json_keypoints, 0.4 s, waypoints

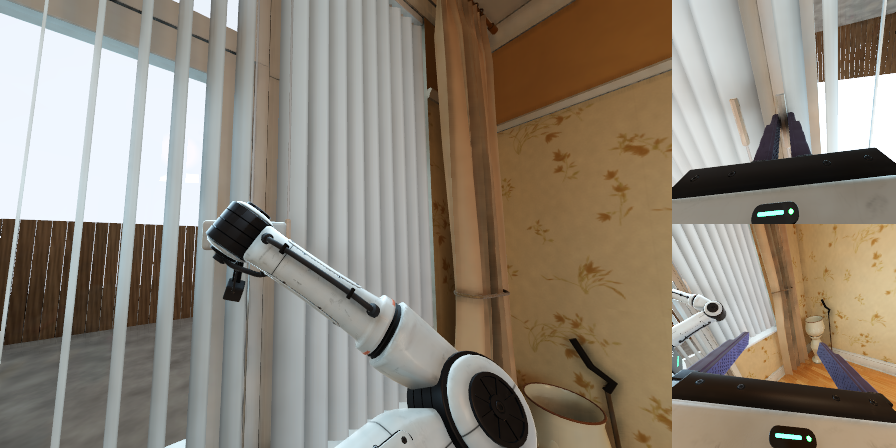R 329 -329 1140, 66 74 -15, 66 -66 -36, 128. L 243 620 1350, 26 97 0, -97 26 0, 16. Camera 119 72 1334, 55 83 9, 83 -55 0
{"right": {"points": [250.0, -417.8, 1157.4, 279.8, -280.3, 1166.4, 377.7, -377.7, 1113.3]}, "left": {"points": [211.6, 503.9, 1350.1, 225.8, 624.4, 1349.5, 260.2, 615.1, 1349.6]}}

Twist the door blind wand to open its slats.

{"right": {"points": [249.6, -417.5, 1157.5, 279.3, -280.0, 1166.6, 377.4, -377.3, 1113.6]}, "left": {"points": [248.3, 500.5, 1349.4, 233.0, 620.0, 1349.1, 252.9, 620.9, 1349.0]}}
